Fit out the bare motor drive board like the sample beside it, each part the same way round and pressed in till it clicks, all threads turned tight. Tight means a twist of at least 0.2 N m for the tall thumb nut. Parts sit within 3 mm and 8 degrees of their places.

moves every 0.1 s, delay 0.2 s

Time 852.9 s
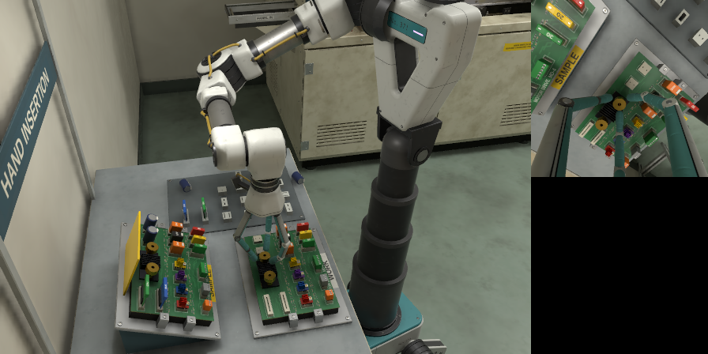C538 R496706445498600498594502533032t500478700i520511700m481511699e471635531

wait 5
Rt500505500i495497500m504497500
hold
Rt500505500m504497500
Rt500505500i495497500m501500500
Rt500501500i495497500
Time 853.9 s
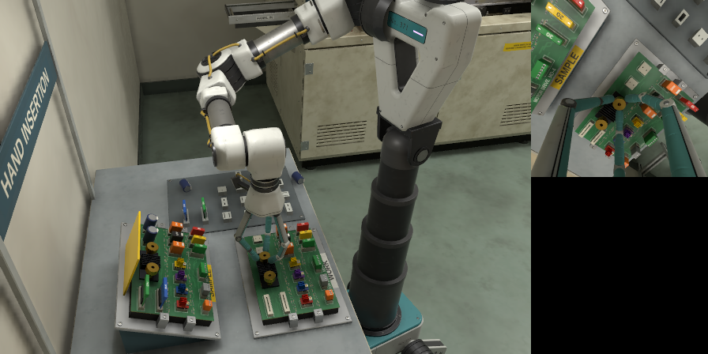C538 R496706445499600498594502533024t500482700i516509700m483509700e471635531

Rt500502500i499499500m501499500
Rt500512495i486492494m516491494
Rt500522491i475486488m527485488
Rt500522491i473485487m528484487
hold
Rt500521492i473484487m528483487
Rt500522492
Ri472483486m529482486
Rt500523491i471483485m530482486
R502498499500501500500t500524491i470482485
R502498499500504500500m531481485
R502498499500508500500t500525490i469482484m532481484
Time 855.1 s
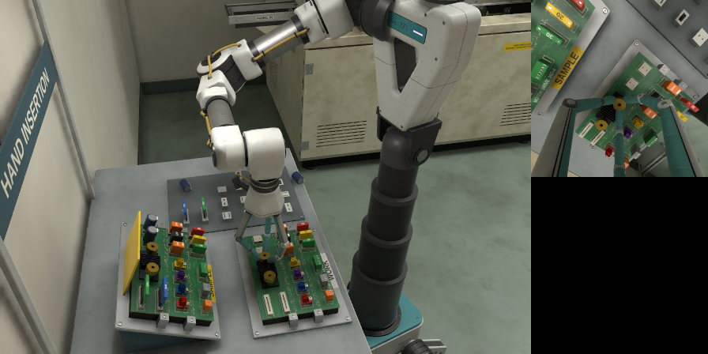C538 R496707445499600498594502533018t500485699i513507699m485509699e471635531

R502499499500511500500i468482484m533480484
R501499500500512500500t500526490i467482483
R501499500500512500500t500527489i465482482m533478483
R501498500500513500500t500529488i462481480m534476481
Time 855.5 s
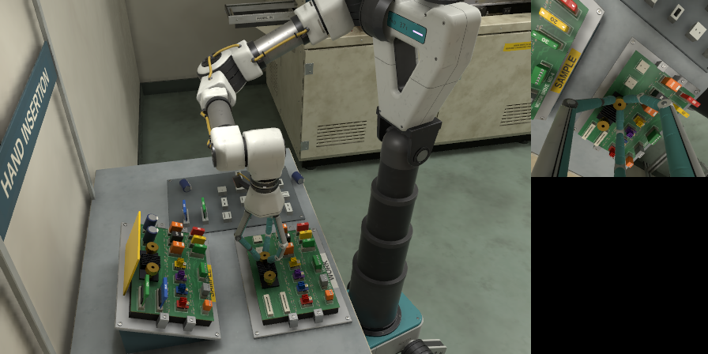C538 R496707444499600499597502525018t500485699i513506699m486509699e472636530

R501498500500513500500i462482480
R502498500500512500500m534475481
R502498500500509500500
hold
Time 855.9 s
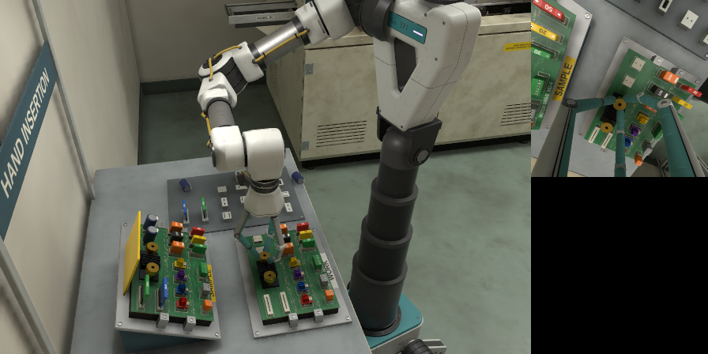C538 R496707444499600499599501512018t500486699i514506699m487510699e472637531

Ri461483480m533474481
hold
hold
R501499500500503501500
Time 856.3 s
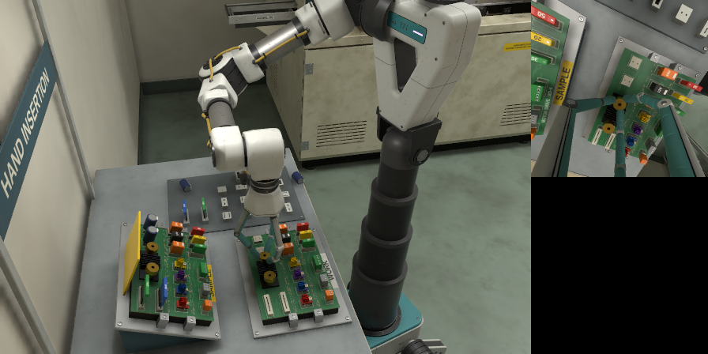C538 R496707445499600499600501506018t500486699i514506699m487510699e473638531

R501499500500507501500
R501498500500510500500i461484480m533473481
R501498500500511500500
R501498500500511500500
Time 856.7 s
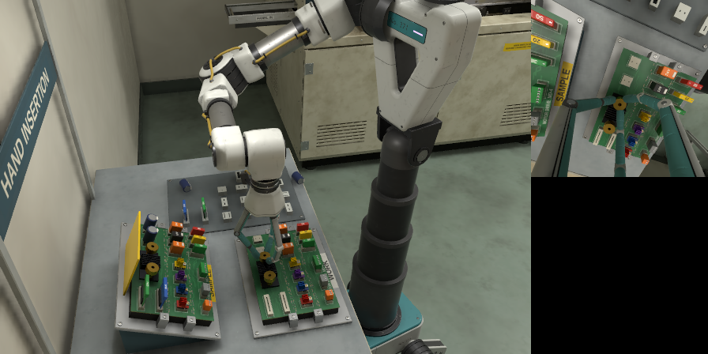C538 R496707445498600499600502502018t500486699i513506699m486510699e473638531

R501498499500510500500
Ri460484480m533472481
R501499500500504500500
hold
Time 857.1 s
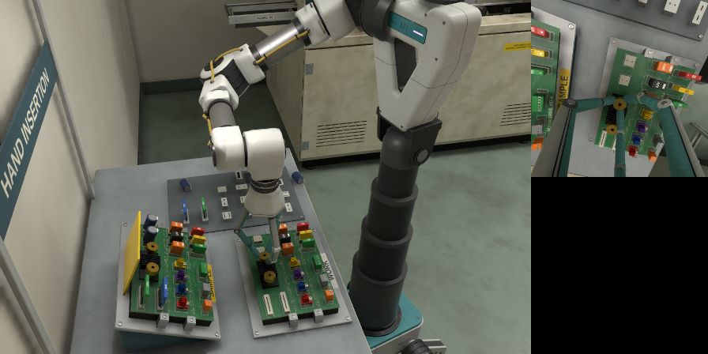C538 R496707445499600499600501491018t500486699i513507699m486510699e473639531

hold
Ri460485480m532471481
hold
R501498499500503500500
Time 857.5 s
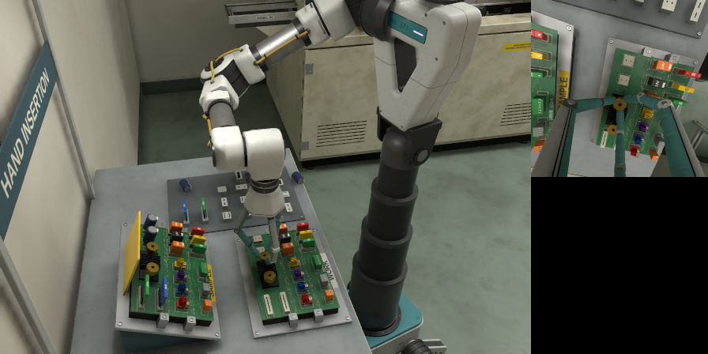C538 R496707445499600499599501489018t500486699i513507699m486510699e473639531

R501498499500506500500
R501498499499509500500
R501498499499511500500
R501498499499510501500
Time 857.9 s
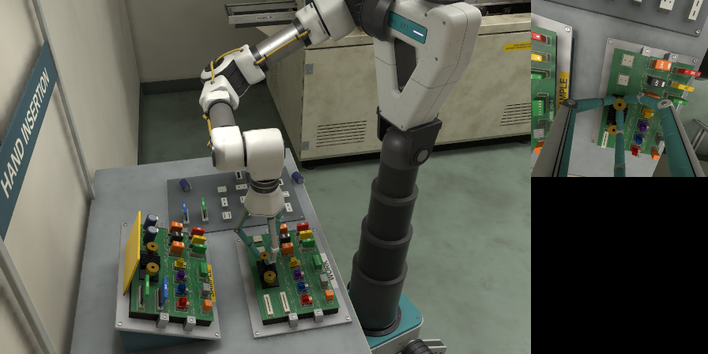C538 R496707445499600499599501486018t500486699i513507699m486509699e473639531

hold
hold
hold
hold
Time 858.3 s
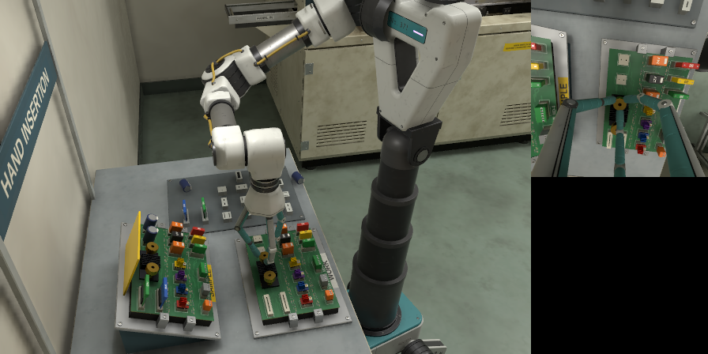C538 R496707445498600498597501477018t500486699i513507699m486509699e474640531

R501498499500503500500t500528489i459485480m532470481
R501498499500505500500
R501498499500507500500
R501499499500508500500
hold
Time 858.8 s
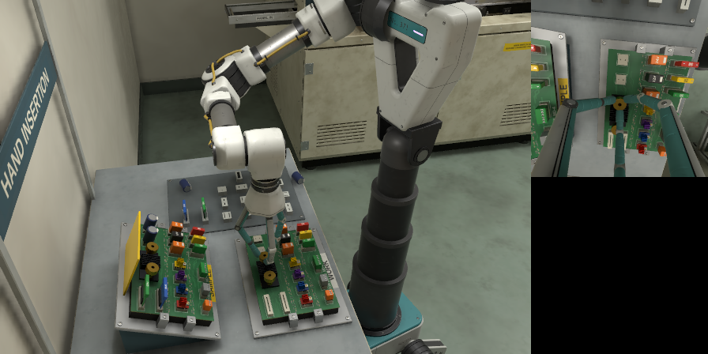C538 R496707445498600498597501475018t500486699i513507699m486509699e474640531

R501498499500504500500
hold
Ri459486479
hold
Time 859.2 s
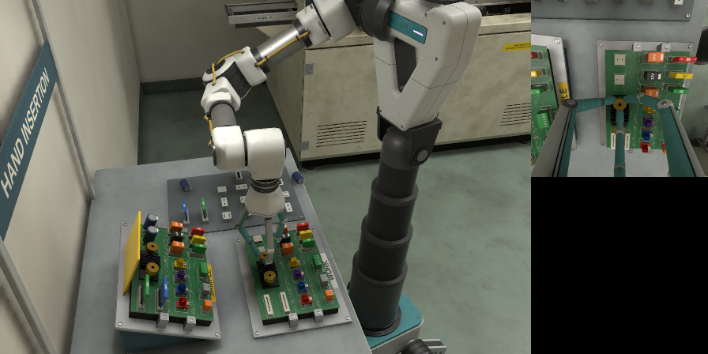C538 R496707445498600499595501469018t500486699i513507699m486509699e474641531

hold
R501499499500503500500m531469480
R501499499500506500500
R501498499500508500500
R501498499500508500500
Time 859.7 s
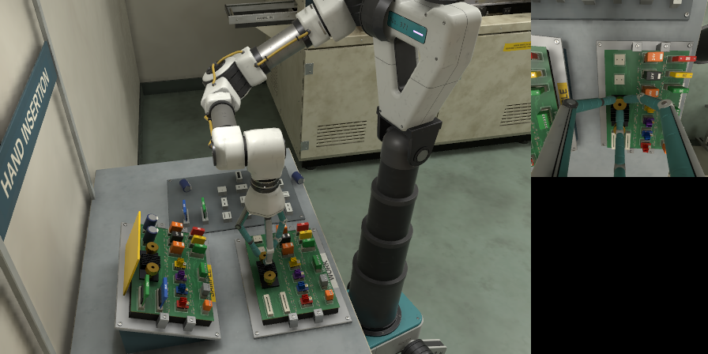C538 R497707445499600499595501468018t500486699i513507699m486509699e474641531

R501498499500506500500
hold
hold
Rt500528489i458487479
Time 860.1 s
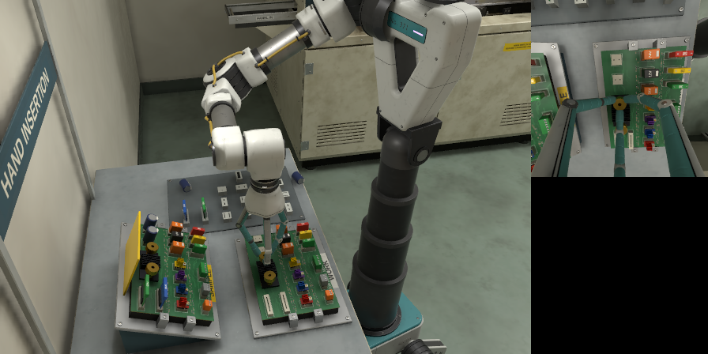C538 R497707445499600499592501461018t500486699i513507699m486509699e475642531

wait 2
Rt500514495i478493491m517485492
Rt500501500i500500501m500500501
Rt500499500i501500500m499500500
Rt500498500i500501500m498500500
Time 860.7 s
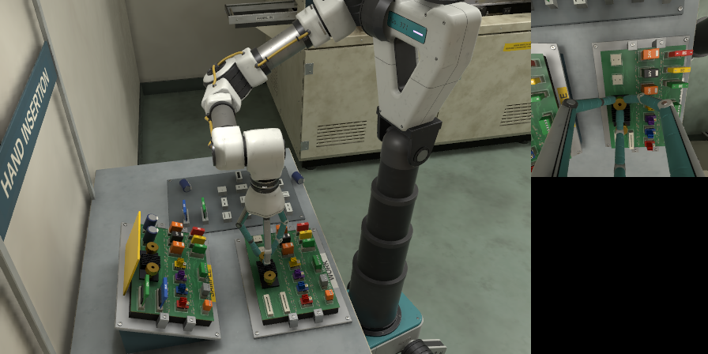C538 R496707445499600499592501461019t500485699i514507699m486510699e475642531

Rt500498499i500501499m498500499
Rt500498499i500502499m498500499
Rt500495500i504504499m495502500
Rt500495501m496501501
Rt500496501i503502500
hold
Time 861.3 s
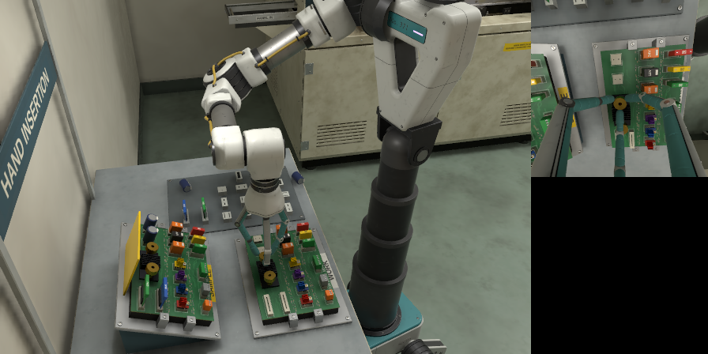C538 R496706444499600499592501460027t500481698i517510699m482511699e475642531

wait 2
R501484500
R500469502501501501500
R490462514504504503500e485473502
R480467530509508505500e478457507
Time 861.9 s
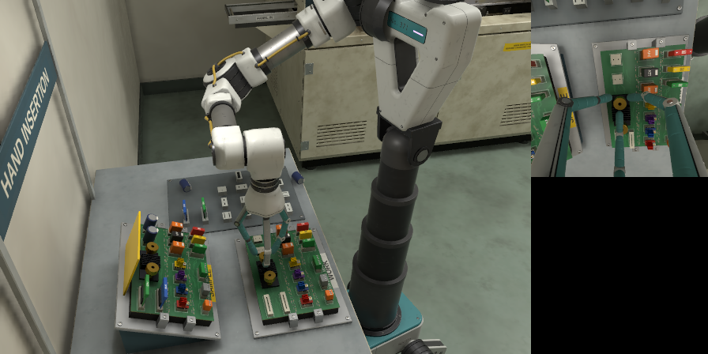C538 R496706445499600499592501460034t500477699i520512699m480512700e475641531

R468480545514512508500e473443514
R462492554517515510500e475440515
R459500559518517512500e481449516
R457504560518517513500e486456515
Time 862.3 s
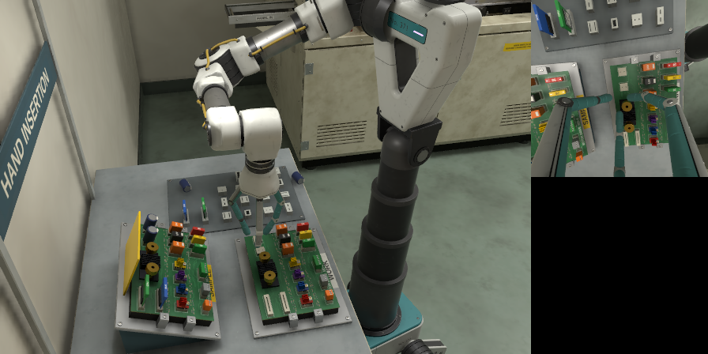C538 R491695452494600506588508454034t500477699i520512699m480512700e469630532

R457505561518517514500e490465516
R456506561518516515500e492467513
R457507561517516515500e494473513
R457507561517515516500e495474510
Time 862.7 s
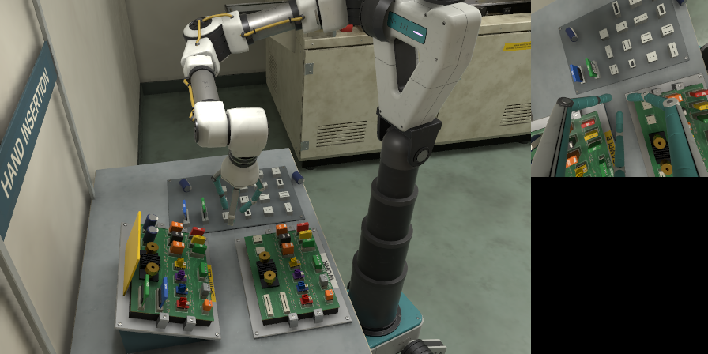C538 R476696472483595527576530442034t500477699i520512699m480512700e463615537

R457507561516515517500e496478511
R456506561516514519500e498487510
R457507561515513520500e499493511
R459508559514512519500
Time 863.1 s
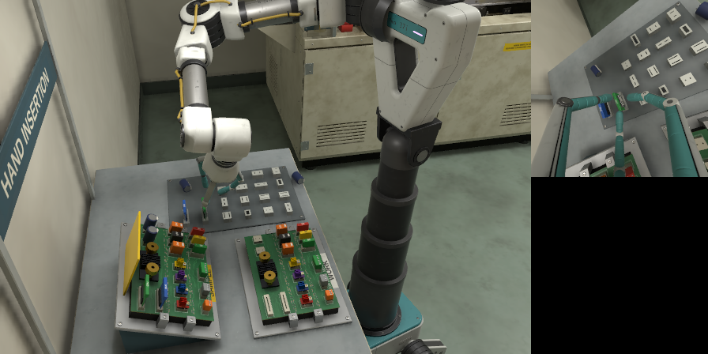C538 R461698493474584547559552438034t500477699i520512699m480512700e461606541

R465516550512510516500
R474524539509507512500
R484531524505504508500
R492530513
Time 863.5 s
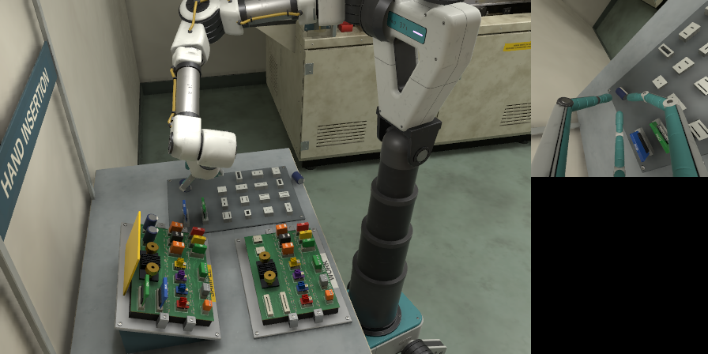C538 R446700513466570563537572441034t500477699i520512699m480512700e461605544

R498521506
R501511502
hold
hold
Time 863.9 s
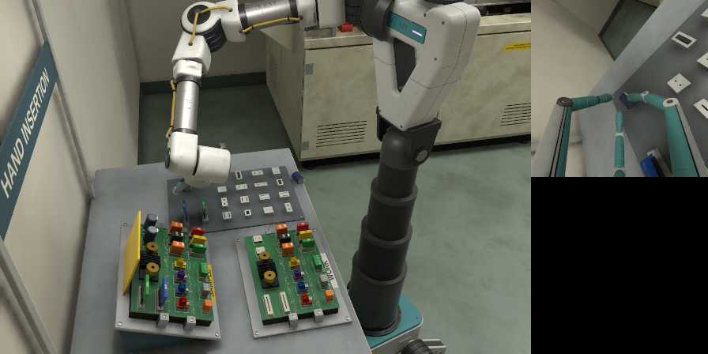C538 R442709520464565567530576443034t500477699i520512699m480512700e462611544

hold
hold
Rt500512499i503502500m497501499
R501499500t500518495m497501500
Rt500518494
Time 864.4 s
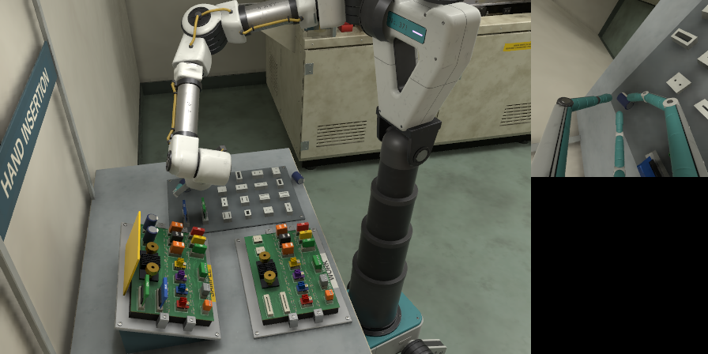C538 R442711520464565567530576443034t500477699i520512699m480512700e462612544

Rt500517494
Rt500513496
Rt500512497
Rt500512496
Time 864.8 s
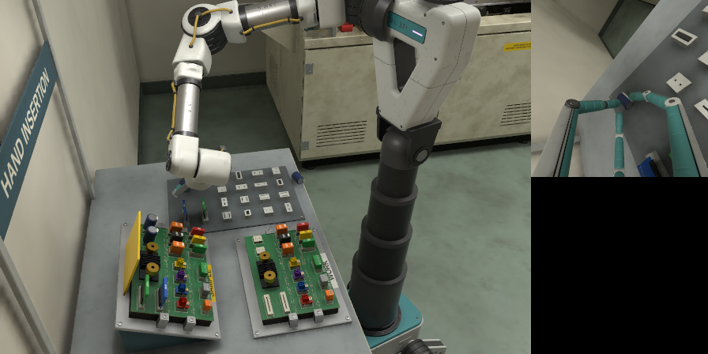C538 R442711520464565567530576443024t500499693i523513699m477513700e462612544

Rt500512496
hold
hold
hold
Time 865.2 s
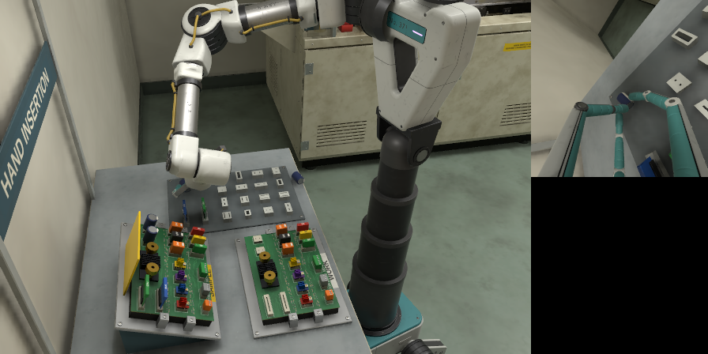C538 R442711520464565567530576443033t500515688i523513699m477513700e462612544

R501503501501500500500
R500507503
R499511504
R498512505
R499511505
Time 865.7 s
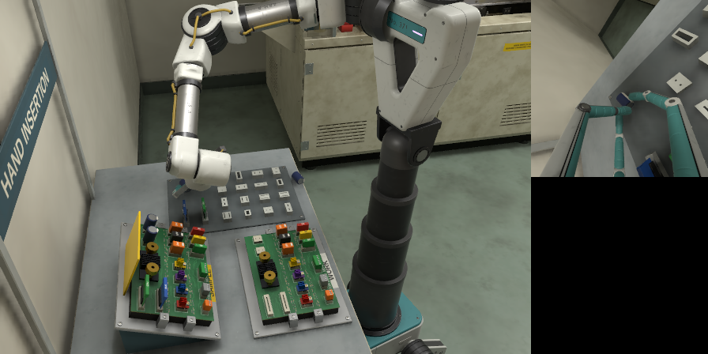C538 R441712521464564568530577443036t500519687i523513699m477513700e462612543

R500508504
R500504502
hold
hold
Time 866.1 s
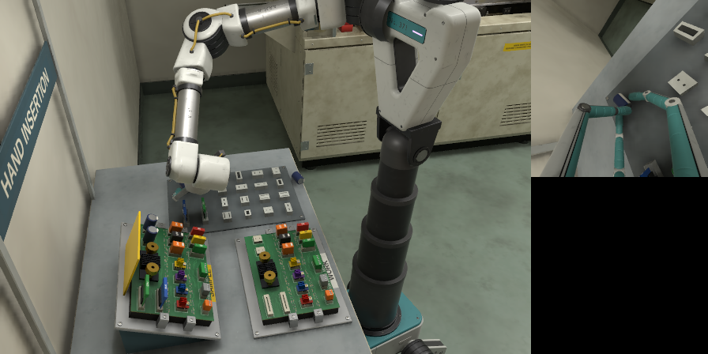C538 R441716522464564568530577444036t500519687i523513699m477513700e463614544

hold
Ri495497501m506497500
hold
Ri495497501m506497500
Ri494496500m506497500
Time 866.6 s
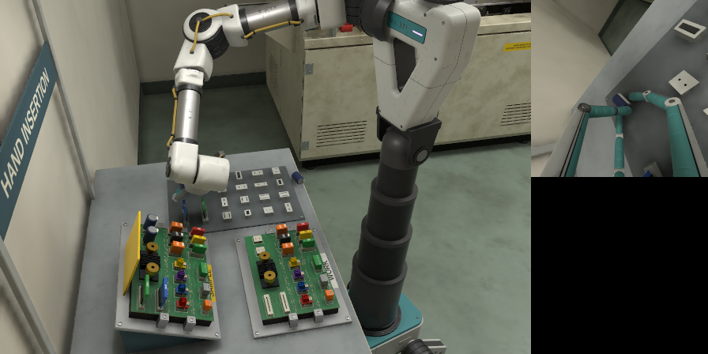C538 R440716522464564568530577443036t500519687i523513699m477513700e463615544

hold
Ri492496498m507496499
Ri489496497m509497498
Ri488497497m511497497
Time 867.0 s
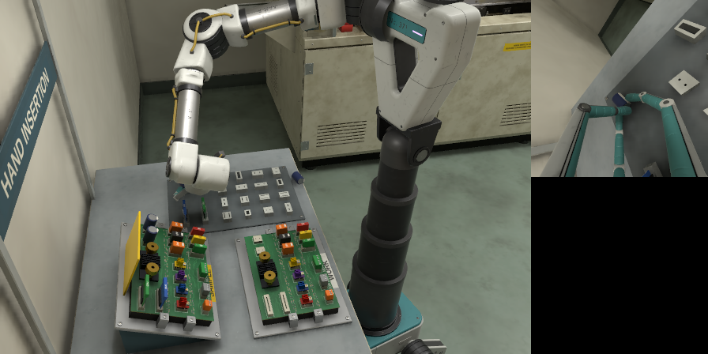C538 R440716522464564568530577443026t500519687i518509701m483509700e463615544

Ri487499497m512499497
Ri487500497m513501497
Ri486501497m514501497
hold
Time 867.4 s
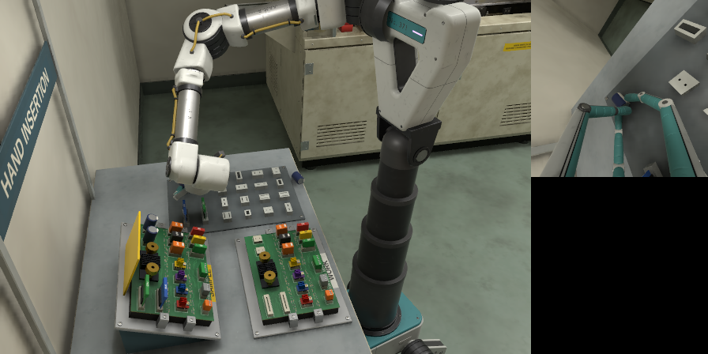C538 R440716522464564568530577443024t500519687i517508700m483507700e463615544

hold
R502495499
R502491499
R501488500
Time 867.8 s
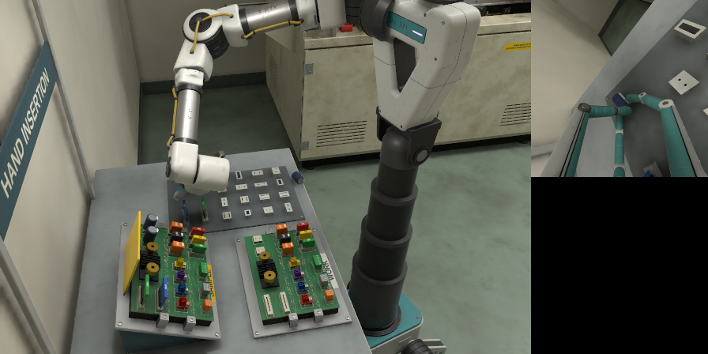C538 R440716523464564568530577443026t500519687i516510701m484509701e463615544

R501487500
R501490500
hold
hold
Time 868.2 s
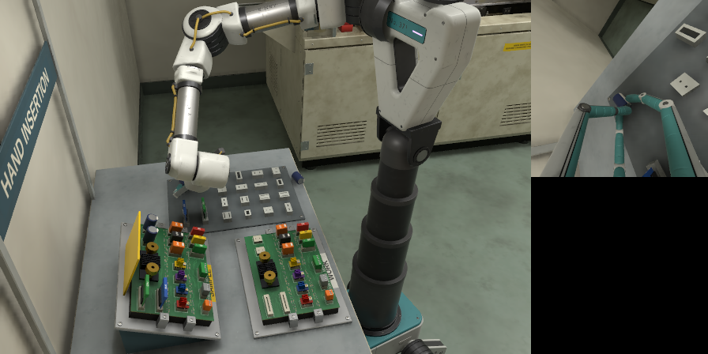C538 R440713523464564568530577443026t500519687i516511701m483509701e463613545

hold
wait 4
R512491495495500498500
R524483490488500496500
R540479482479501493500
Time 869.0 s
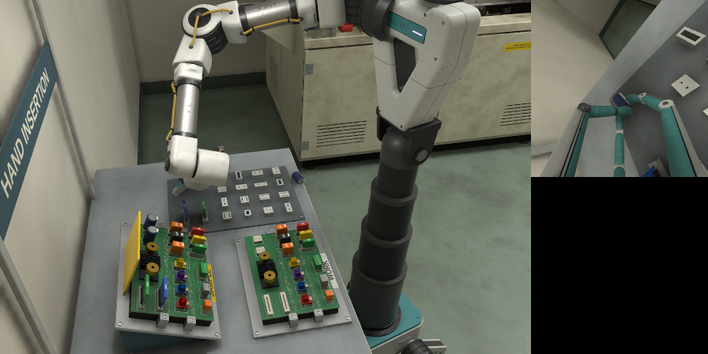C538 R440712523464564568530577443026t500519687i516511701m483509701e462612545

R551481476472502490500
R557484470468502488500e505487550
R557485466466503488500
R554486462465503487500
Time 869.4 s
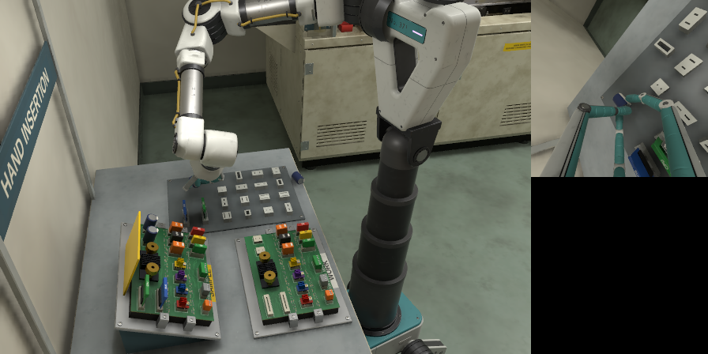C538 R451708517469578555534563430026t500519687i516511701m483509701e462608554

R551487459465503487500
R547488456465503486500
R543489453465503486500
R537489450465503485500e517508540
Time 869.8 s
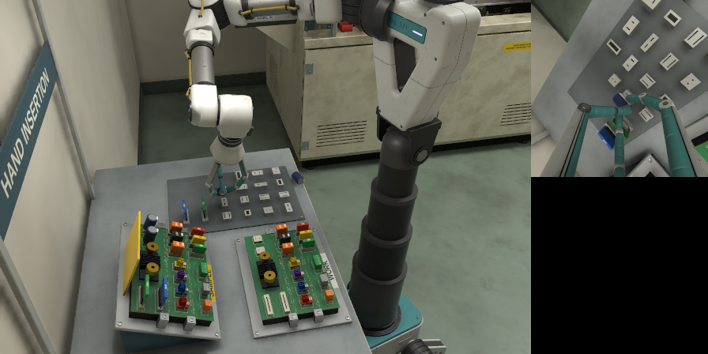C538 R469706504482596522539528412026t500519687i516511701m483509701e465607570

R534491447465503485500e517511536
R529492443465503485500e516514530
R526493440465502485500e516521524
R521493441467502485500e514523516
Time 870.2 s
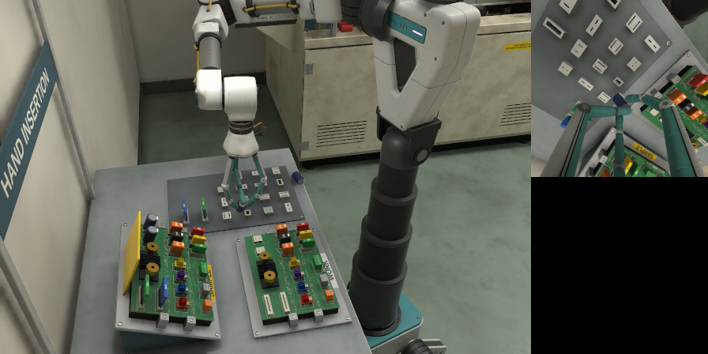C538 R483703486499599485537487408026t500519687i516511701m484509701e469609581

R516496445470502487500e512525510
R509506458478502490500
R505516473486501494500
R502516487
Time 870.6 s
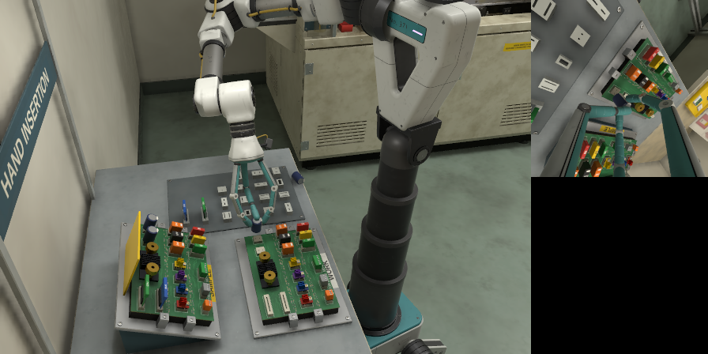C538 R492700466514586452529450419026t500519687i516511701m484509701e473616586

hold
R502504498
hold
hold
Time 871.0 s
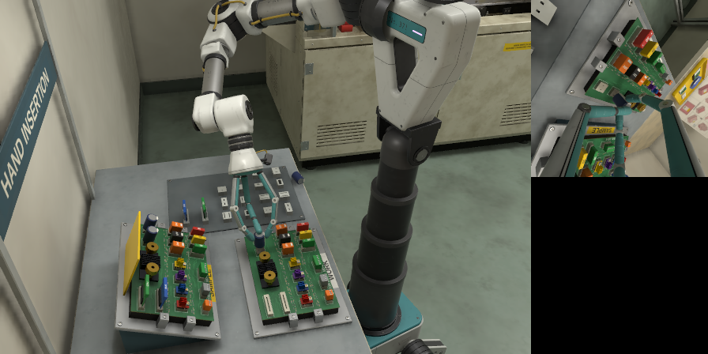C538 R493704458518579442525439425026t500519687i516511701m484509701e474621585

hold
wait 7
R503500499
R503501499499500500500
R503502499
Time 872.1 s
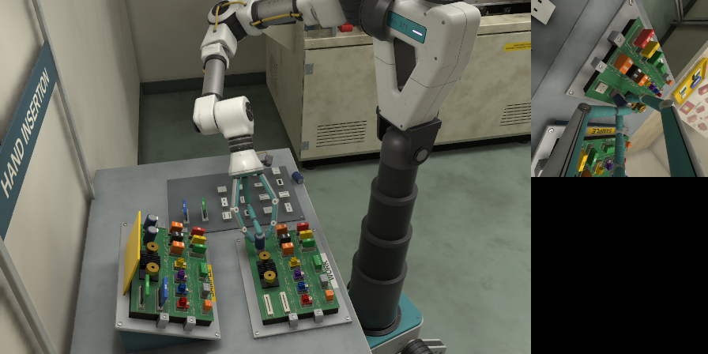C538 R493704458518579441525439425026t500519687i516511701m484509701e474622585

R502503499
hold
R502502499
R502503499
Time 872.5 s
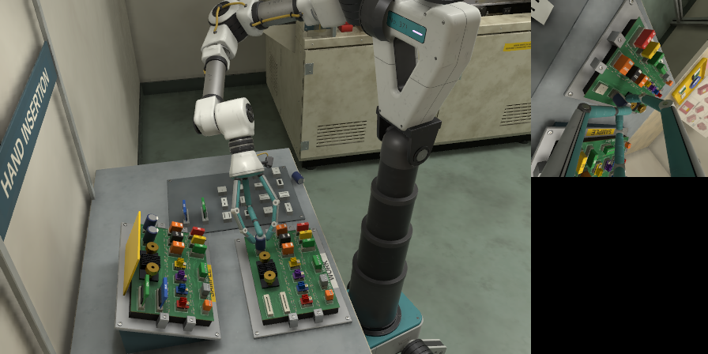C538 R493705458518578441525438426026t500519687i516511701m484509701e475622585

R502504500
R501505500
R501505500
R502506500
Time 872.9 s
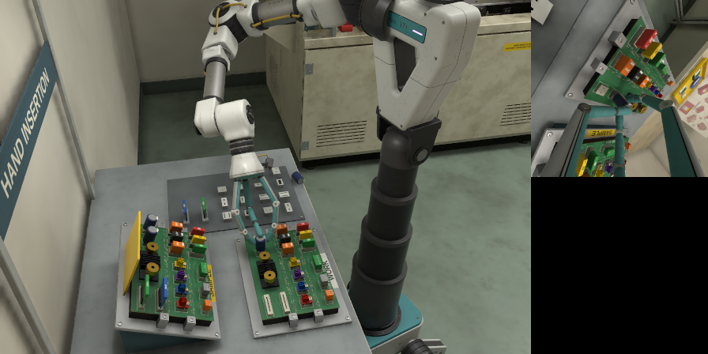C538 R493706458518578440525438426026t500519687i516512701m484510701e475623585

R502507499
hold
Rt500498501
Rt500495502i489496497m511497497
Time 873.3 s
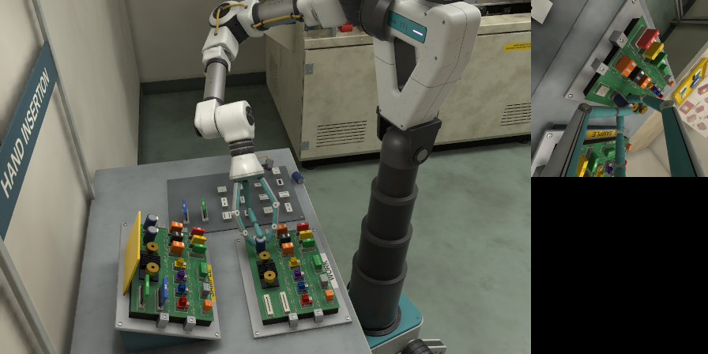C538 R493707458518578440525437426029t500521686i516513701m484511701e475624585

Rt500493504
Rt500491505
hold
Rt500491505i506504500m494504500
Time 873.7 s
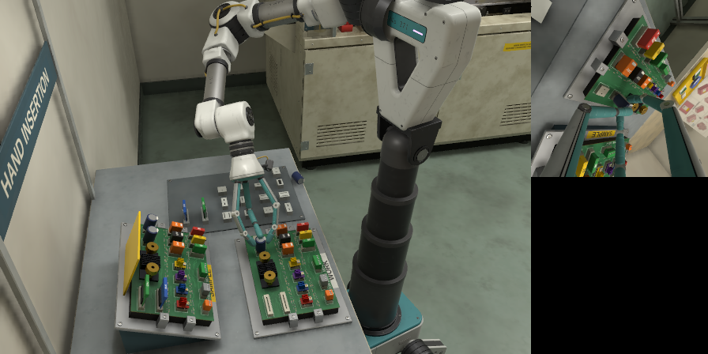C538 R493707458518578440525437426029t500521685i516513701m484511701e475624585

hold
Rm494504500
hold
Ri499500500m501499500
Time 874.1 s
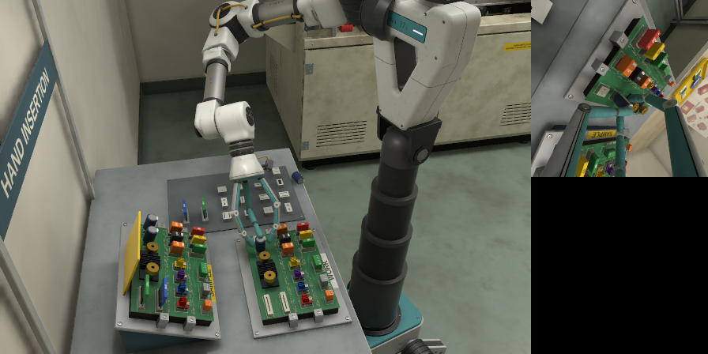C538 R493707458518578440525437426036t500521685i521516701m479514701e475624585

Ri498499500
hold
Ri499499500m501499500
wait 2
R502505500t500488508
R502507501t500486509
R502508501
R502509501t500484510
Rt500483510
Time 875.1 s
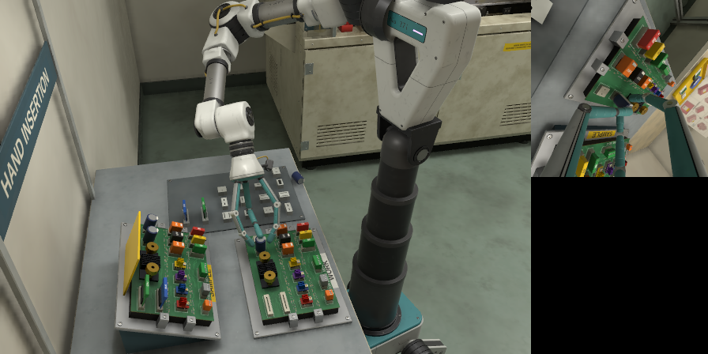C538 R493707458518578440525437426035t500521685i520516701m479513701e475624585

hold
Rt500481511
Rt500480511
R502508499t500478511
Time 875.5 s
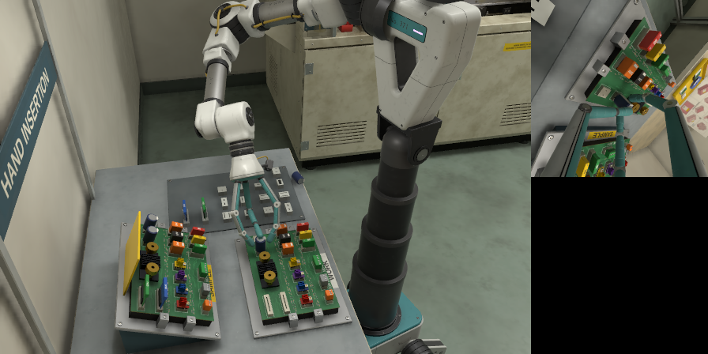C538 R493708458518578440525437426035t500521686i520516701m479513701e475624586

Rt500477511
R502509499t500477511
R502510499
R502511500t500481510
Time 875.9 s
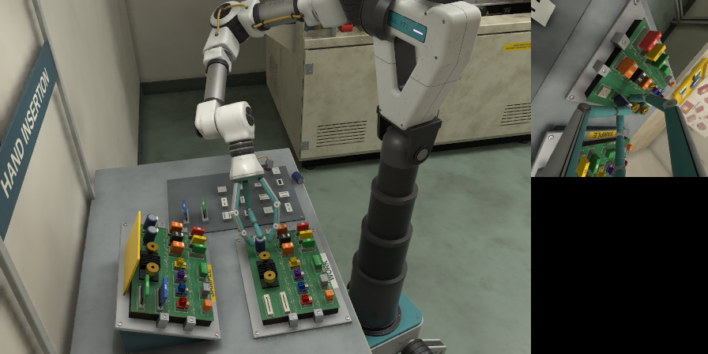C538 R493708458518578440525437427033t500518687i520516701m479513701e475624586

R502513500t500482509
Rt500483510
R503512500
Rt500482510
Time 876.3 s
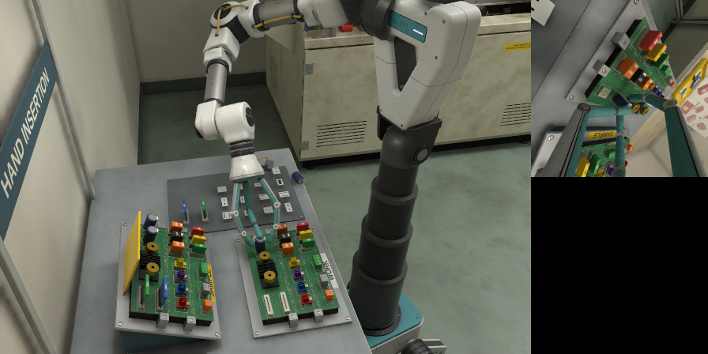C538 R493708458518578440525437427034t500519686i520516701m479513701e475624586

Rt500479511
Rt500477512
Rt500476512
R503508500
R503503500
R502497500t500476512
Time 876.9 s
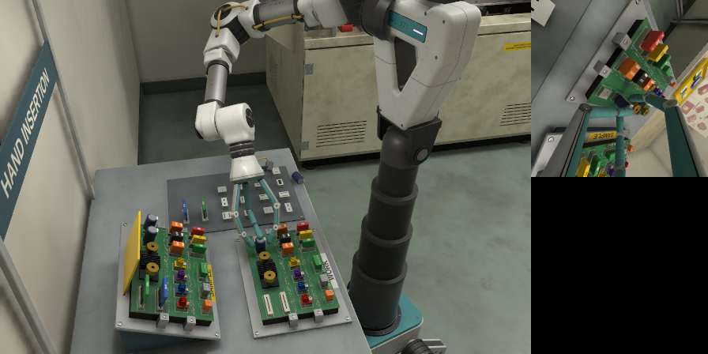C538 R493709458518578439525437427036t500522685i520516701m479513701e476625586

R502491502
R500487505
R499485507t500486507
R499480508t500497502
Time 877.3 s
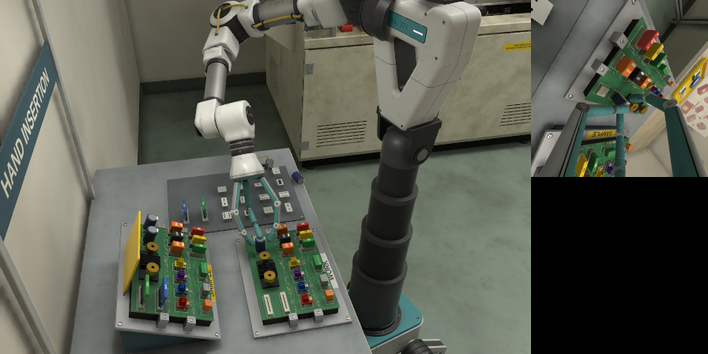C538 R493706458518578440525437426029t500512691i520516701m479513701e475624586

R499466506t500510496e500480512
R500450503t500512495i501499500
R501439500m499500500
R502434499i502498499m498500499
